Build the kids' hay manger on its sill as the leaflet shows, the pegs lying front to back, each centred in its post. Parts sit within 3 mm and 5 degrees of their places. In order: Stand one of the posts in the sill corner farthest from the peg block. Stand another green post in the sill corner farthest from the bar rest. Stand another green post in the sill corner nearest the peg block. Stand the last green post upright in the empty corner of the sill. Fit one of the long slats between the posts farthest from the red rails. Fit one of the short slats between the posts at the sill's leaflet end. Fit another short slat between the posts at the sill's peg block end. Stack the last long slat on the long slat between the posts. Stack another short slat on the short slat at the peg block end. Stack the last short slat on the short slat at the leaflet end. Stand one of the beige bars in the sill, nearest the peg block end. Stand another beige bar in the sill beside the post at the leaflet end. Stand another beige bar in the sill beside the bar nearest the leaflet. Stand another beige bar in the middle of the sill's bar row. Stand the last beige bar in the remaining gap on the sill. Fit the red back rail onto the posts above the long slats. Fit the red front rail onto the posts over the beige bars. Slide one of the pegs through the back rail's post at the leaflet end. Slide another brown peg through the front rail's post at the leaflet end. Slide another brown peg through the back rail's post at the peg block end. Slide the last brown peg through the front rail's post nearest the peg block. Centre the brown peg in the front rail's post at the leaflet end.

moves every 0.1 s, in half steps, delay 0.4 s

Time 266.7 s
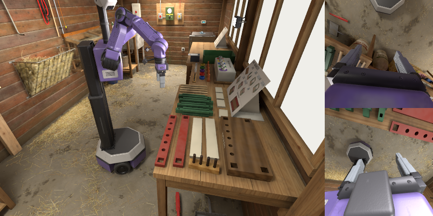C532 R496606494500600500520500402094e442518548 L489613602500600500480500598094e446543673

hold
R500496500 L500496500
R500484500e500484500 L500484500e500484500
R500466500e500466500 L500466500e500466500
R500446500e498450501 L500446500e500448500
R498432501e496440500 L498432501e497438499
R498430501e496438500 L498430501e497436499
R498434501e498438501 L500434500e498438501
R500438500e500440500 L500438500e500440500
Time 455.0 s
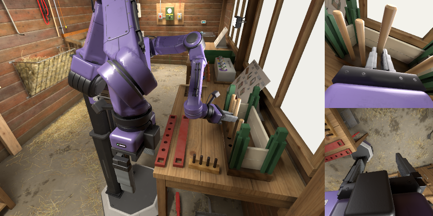C532 R487580316500600500467500406094e468491390 L584617417593533513514500401016e540544472

L500530500
L500532500
L500526500
L500520500
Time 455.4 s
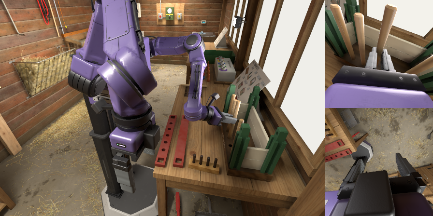C532 R487580316500600500467500406094e468491390 L584620417593533514514500401016e540547472

hold
hold
hold
L500502500500500500515
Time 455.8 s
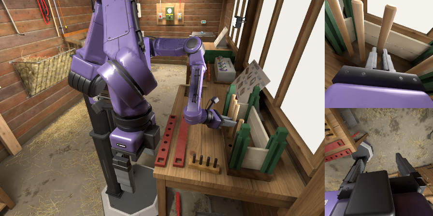C532 R487580316500600500467500406094e468491390 L584624417593533514514500401016e540549471

hold
hold
hold
L498498501
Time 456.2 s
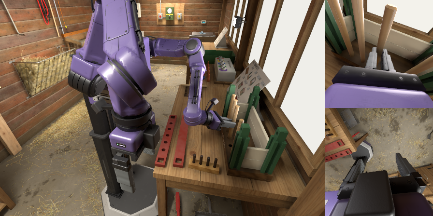C532 R487580316500600500467500406094e468491390 L584626417593533514514500401016e539550470

L492496501
L484494498
L472490497
L458484494
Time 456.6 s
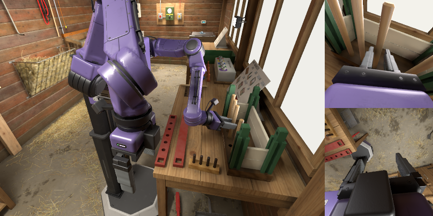C532 R488580316500600500467500406094e468491390 L584626417593533514514500401031e539551470

L441470491
L430462496500500504500
L445476533499496518500
L466500581496494535500
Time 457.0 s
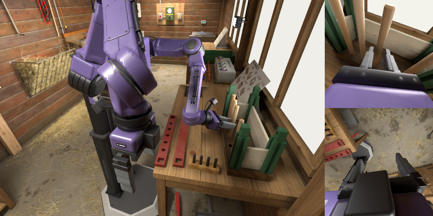C532 R488580316500600500467500406094e468491390 L582625417593533513514500401031e539549470

L488520627495494548500
L499530656495494553500
L500534673497498554500
L497534678503500551500
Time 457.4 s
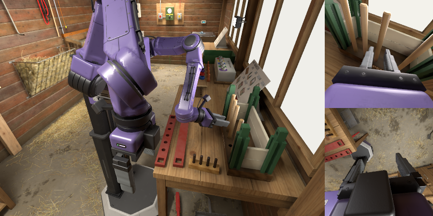C532 R487580316500600500467500406094e468491390 L573621416593535513514500401031e538545469

L496532679504504549500
L496530679508506547500
L496530681508508547500
L496528681508508547500
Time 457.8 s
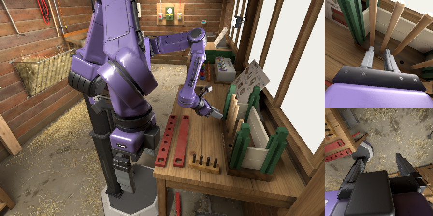C532 R488580316500600500467500406094e468491390 L572625440579560515516503401031e548541500

L494528680505510546500
L494526680505510546500
L493524678504512544500
L495522677504512544500
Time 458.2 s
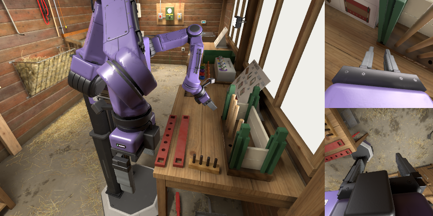C532 R487580316500600500467500406094e468491390 L572629468562577515511510401031e543541533

L494522675501514543500
L496524674501514543500
L494524675500514544500
L494524675500514544500
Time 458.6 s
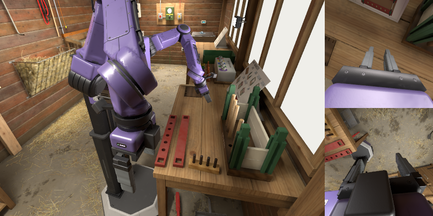C532 R488580316500600500467500406094e468491390 L572633492545588515504515401031e530544555

L494522680500512544500
L495518682500512544500
L496516685498510545500
L496512685498508545500
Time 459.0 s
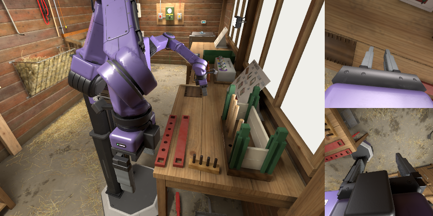C532 R487580316500600500467500406094e468491390 L572636519526596513493515401031e506560573

L498508684497502543500
L499504682497498543500
L502500668498496540500
L502496650498496536500
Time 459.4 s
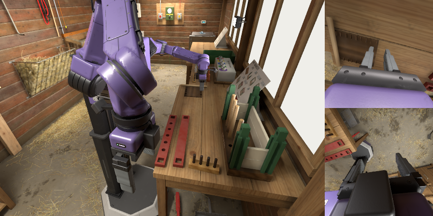C532 R487580316500600500467500406094e468491390 L571640549501599510482510402031e495568576

L506490622500496530500
L507488595500496524500
L508488562
hold
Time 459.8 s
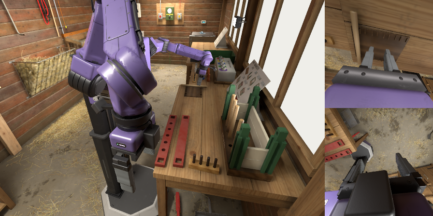C532 R487580316500600500467500406094e468491390 L571641572482598507480504402031e501564575

hold
hold
hold
hold
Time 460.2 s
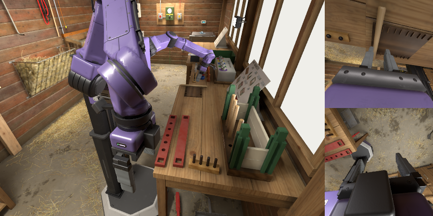C532 R488580316500600500467500406094e468491390 L571640589467594506481499402031e514555569

hold
hold
hold
hold
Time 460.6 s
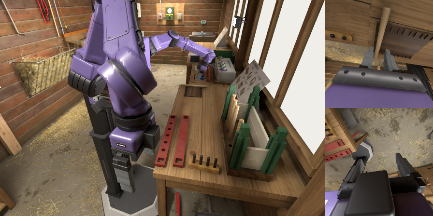C532 R487580316500600500467500406094e468491390 L572640590467594506482500402031e516554568

L502500499
hold
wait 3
L492522501
L486544502
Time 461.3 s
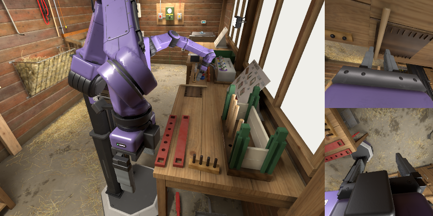C532 R487580316500600500467500406094e468491390 L572640590467594506482500402031e516554568

L481566502
L482572504
L486566502
L490552502
L494536501
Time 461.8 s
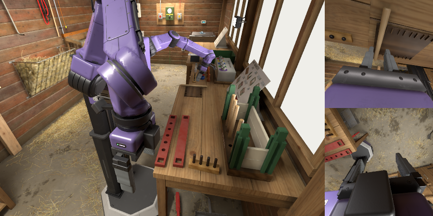C532 R487580316500600500467500406094e468491390 L571642590467594506482500402031e516555568

L496522500
hold
L498506501500500500468
hold
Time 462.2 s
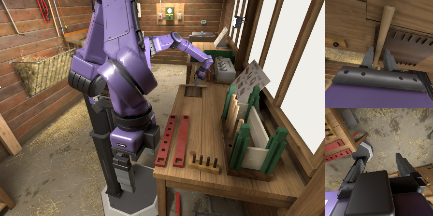C532 R488580316500600500467500406094e468491390 L569653591466594506481500402031e520557566

hold
hold
L500498500
L500492500
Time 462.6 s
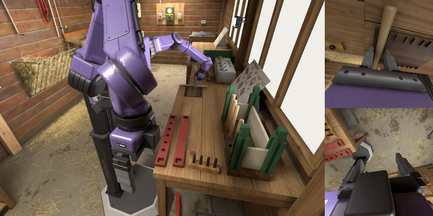C532 R487580316500600500467500406094e468491390 L568655591467594506481500402017e520558565

L498480501
L498460501
L498442501
L499426498
L499422498
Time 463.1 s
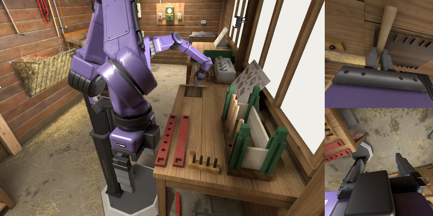C532 R488580316500600500467500406094e468491390 L569655591467594506481500402016e520557566

L499440498
hold
hold
hold
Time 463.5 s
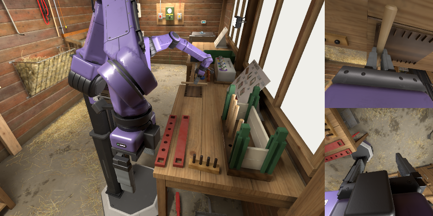C532 R487580316500600500467500406094e468491390 L568648591467594506481500402016e515556568

hold
hold
hold
hold
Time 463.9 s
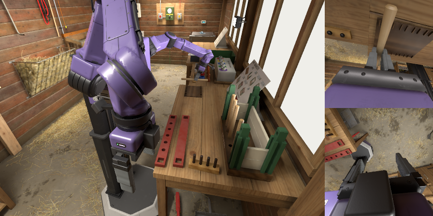C532 R487580316500600500467500406094e468491390 L568641591467594506482500402016e511556571

L510486478
L518474451
L524456411
L521448379
L515442356500500496500
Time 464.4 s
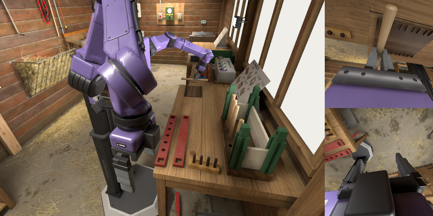C532 R487580316500600500467500406094e468491390 L568640591466594506482500402016e511556571

L507440342498502490500
L501442333496502480500
L496446331493500475500
L492448329492500471500
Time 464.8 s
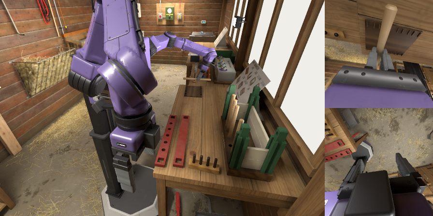C532 R488580316500600500467500406094e468491390 L572635578467594506481500402016e511556571

L490450329492500466500
L487452327491500465500
L487454327491500465500
L484458326490500463500
